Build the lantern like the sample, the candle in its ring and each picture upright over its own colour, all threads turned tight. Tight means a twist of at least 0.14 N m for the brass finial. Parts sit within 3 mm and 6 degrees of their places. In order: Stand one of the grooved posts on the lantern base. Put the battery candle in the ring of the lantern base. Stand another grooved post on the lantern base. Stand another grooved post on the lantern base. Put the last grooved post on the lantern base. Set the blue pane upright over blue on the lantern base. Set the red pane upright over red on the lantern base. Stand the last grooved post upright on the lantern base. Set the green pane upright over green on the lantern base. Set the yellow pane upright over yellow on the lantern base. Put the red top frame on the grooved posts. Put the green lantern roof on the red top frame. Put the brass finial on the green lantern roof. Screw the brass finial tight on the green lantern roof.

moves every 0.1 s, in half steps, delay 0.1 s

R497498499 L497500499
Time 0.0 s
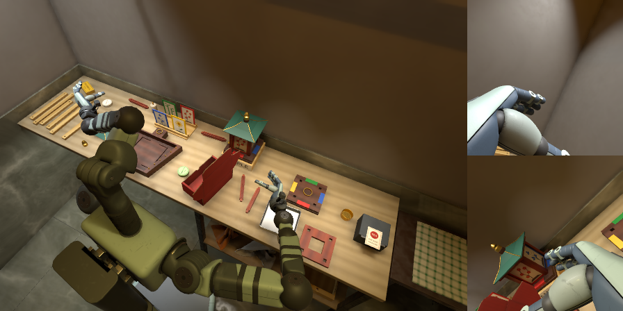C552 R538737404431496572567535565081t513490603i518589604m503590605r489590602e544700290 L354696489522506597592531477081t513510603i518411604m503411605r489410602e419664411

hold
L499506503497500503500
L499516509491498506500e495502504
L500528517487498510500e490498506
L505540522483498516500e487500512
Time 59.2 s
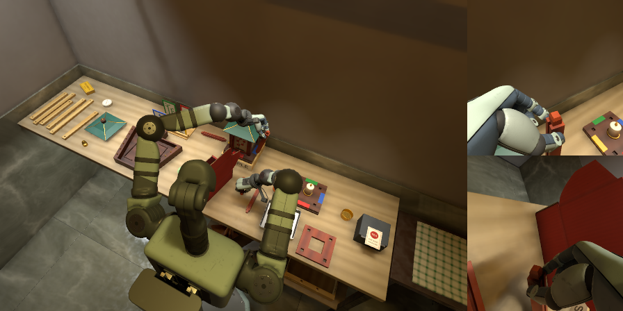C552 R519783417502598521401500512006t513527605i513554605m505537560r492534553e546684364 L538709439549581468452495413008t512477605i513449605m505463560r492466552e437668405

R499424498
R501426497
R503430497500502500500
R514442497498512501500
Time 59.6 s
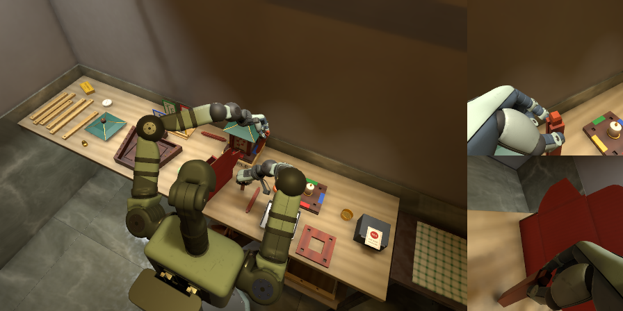C552 R519766417502598521401500512006t513527605i513554605m505537560r492534553e545673358 L538709439549581468452495413008t512477605i513449605m505463560r492466552e437668405

R525458497496522501500
R533470497496528501500
R539478500498532501500
R540480499498536501500
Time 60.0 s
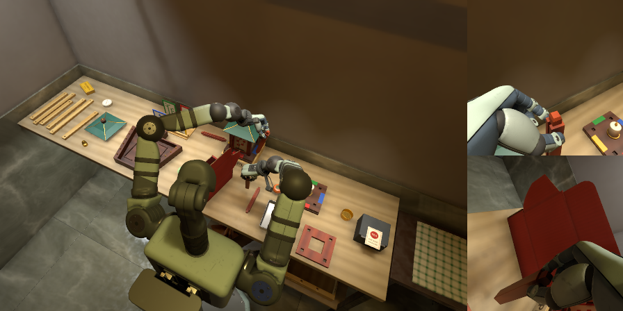C552 R526757417505598518405499532006t513527605i513554605m505537560r492534553e547665350 L538709439549581468452495413008t512477605i513449605m505463560r492466552e437668405

R540480497497536503500
R540480497497536503500
R540480499496536501500
R542480498498536501500
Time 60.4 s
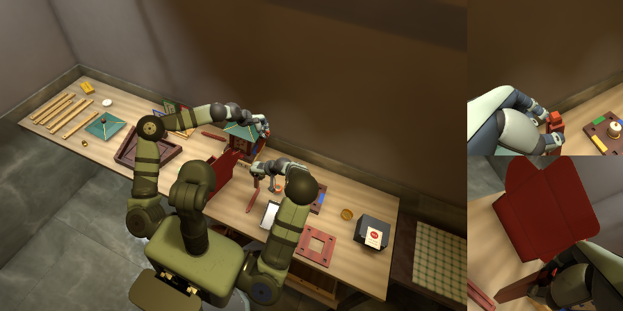C552 R534754416508599514416499555006t513527605i513554605m505537560r492534553e549662346 L538709439549581469452495413008t512477605i513449605m505463560r492466552e437668405

R540482497498536501500
R540484499497536503500
R540486499497536503500
R540490499499536503500
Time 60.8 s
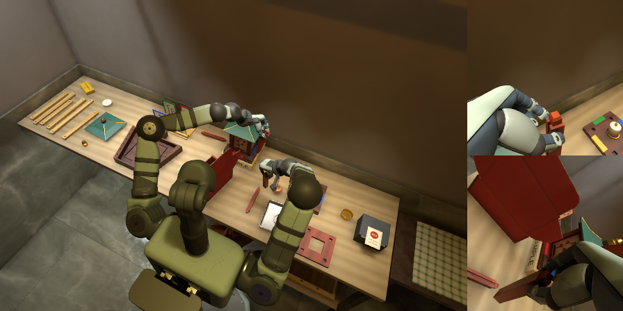C552 R544750416509599510435499576006t513527605i513554605m505537560r492534553e550658341 L538709439549581469452496413008t512477605i513449605m505463560r492466552e437668405

R540492499499536503500
R540494497497534503500
R540494497499534503500
R540496497499536503500
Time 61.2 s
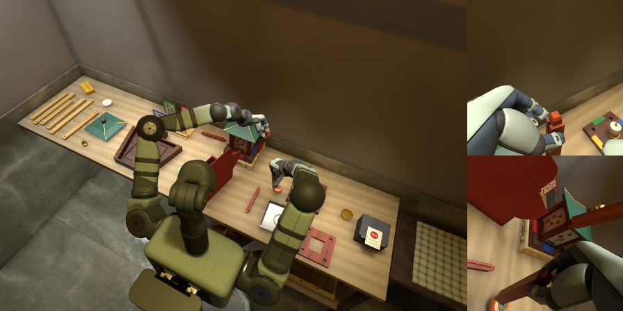C552 R553749416509599506458499591006t513527605i513554605m505537560r492534553e550657338 L538709439549581469452495413008t512477605i513449605m505463560r492466552e437668405

R540500499499536503500
R540502499499536503500
R540504499499536503500
R542506496499536503500
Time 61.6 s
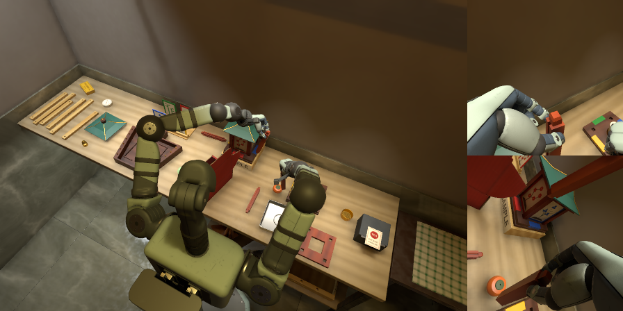C552 R563749416507600502488499599006t513527605i513554605m505537560r492534553e550656337 L538709439549581469452495413008t512477605i513449605m505463560r492466552e437668405

R542508496501536504500
R540508499501536504500
R540508499499536503500
R540508497499536503500
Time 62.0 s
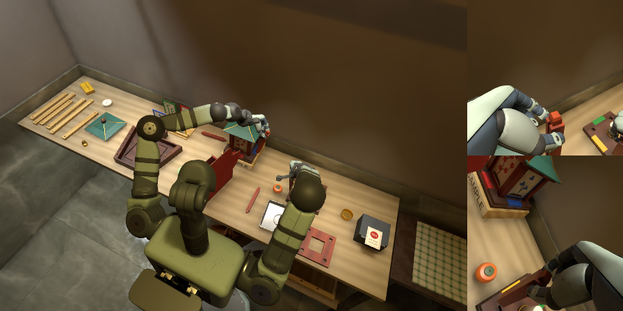C552 R572751416505600501513499599006t513527605i513554605m505537560r492534553e551657338 L538709439549581469452496413008t512477605i513449605m505463560r492466552e437668405

R540508497501536504500
R540508497501534504500
R538508498499532503500
R523504497499520503500
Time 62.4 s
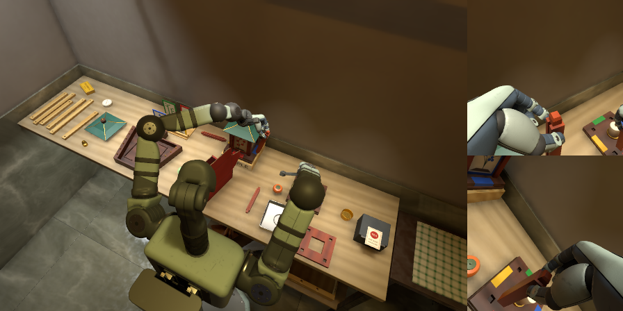C552 R581753416502600500539500592006t513527605i513554605m505537560r492534553e551659341 L538709439549581469452496413008t512477605i513449605m505463560r492466552e437668405

hold
hold
R499498496
R499500498
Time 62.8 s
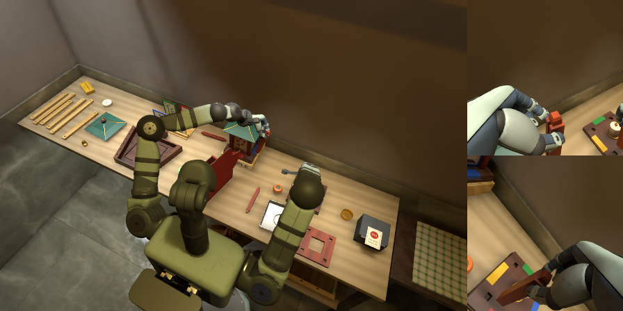C552 R583754416501600499544500590006t513527605i513554605m505537560r492534553e551659342 L538709439549581469452495413008t512477605i513449605m505463560r492466552e437668405

R501510497505500507500
R503520497509500516500
R504526494511498522500
R504524494510498520500
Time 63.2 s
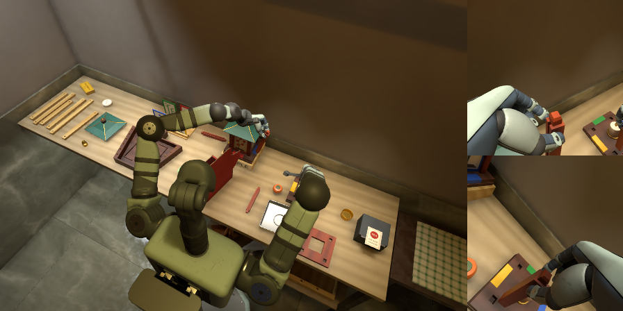C552 R583758415491600504544500590006t513527605i513554605m505537560r492534553e559662340 L538709439549581469452496413008t512477605i513449605m505463560r492466552e437668405

R502512495506500510500
R499502498503500503500
hold
hold
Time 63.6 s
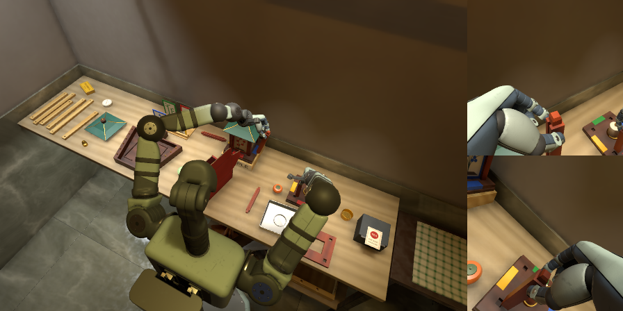C552 R583760415486599507544499590006t513527605i513554605m505537560r492534553e562664339 L538709439549581469452496413008t512477605i513449605m505463560r492466552e437668405

hold
hold
R499498498500500506500
R497498499502500510500
